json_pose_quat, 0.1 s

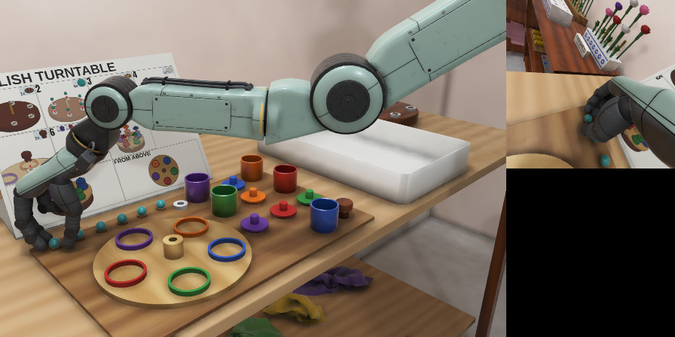R 724 470 827, 0 0 -100, 82 57 0, 24, tips 20 34 149, 31 78 150, 8 77 150, -14 48 80. Base. Camera 8 791 1245, 60 -70 -38, -76 -65 -1
{"arm": {"position": [0.724, 0.470, 0.827], "rotation": [0.000, 0.464, 0.886, -0.001], "gripper": 0.024, "thumb": [0.020, 0.034, 0.149], "index": [0.031, 0.078, 0.150], "middle": [0.008, 0.077, 0.150], "ring": [-0.014, 0.048, 0.080]}, "base": [0.000, 0.000, 0.000]}

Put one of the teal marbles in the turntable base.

{"arm": {"position": [0.724, 0.470, 0.826], "rotation": [0.001, 0.464, 0.886, -0.001], "gripper": 0.023, "thumb": [0.020, 0.036, 0.149], "middle": [0.008, 0.076, 0.150], "ring": [-0.014, 0.048, 0.079]}}
